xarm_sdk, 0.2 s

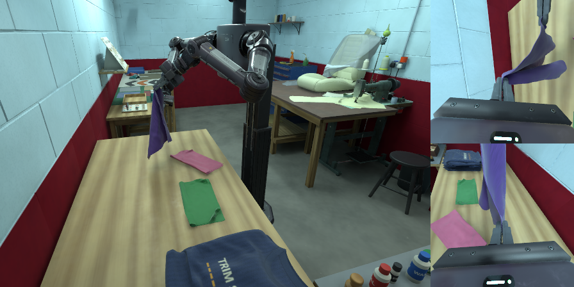R 494 -74 1060, 44 69 -57, 89 -39 21, 2. L 533 89 1240, 70 -37 -61, -54 28 -79, 2. Base. Camera 771 1189 1463, -40 -82 -42, -90 44 0
right.set_servo_cartesian([493.9, -73.9, 1060.4, 159.4, -52.4, 82.7])
right.set_gripper_position(15)
left.set_servo_cartesian([533.4, 89.2, 1239.6, -127.5, -0.4, -117.7])
left.set_gripper_position(15)
base.move(0.0, 0.0, 0.0)

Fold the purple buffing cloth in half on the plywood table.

right.set_servo_cartesian([494.5, -86.5, 1071.3, 152.1, -45.0, 88.8])
right.set_gripper_position(0)
left.set_servo_cartesian([529.2, 98.7, 1229.0, -128.2, -0.3, -115.2])
left.set_gripper_position(0)
